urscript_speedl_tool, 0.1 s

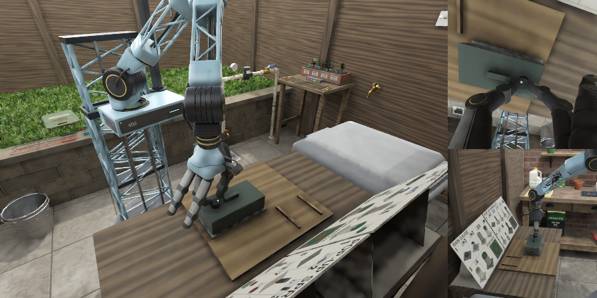R -40 458 490, 2 100 0, -71 2 -70, 18, tips 0 -22 176, 30 118 163, 0 20 178, -30 124 158. Camera 1434, -1 52 85, 100 3 0

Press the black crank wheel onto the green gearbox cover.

speedl(in_tool([0.000, 0.000, 0.000, 0.00, 0.00, 0.00]), a=5)
rq_move(224)
set_thumb([0.000, 0.000, 0.000])
set_index([0.000, 0.000, 0.000])
set_middle([0.000, 0.000, 0.000])
set_ring([0.000, 0.000, 0.000])
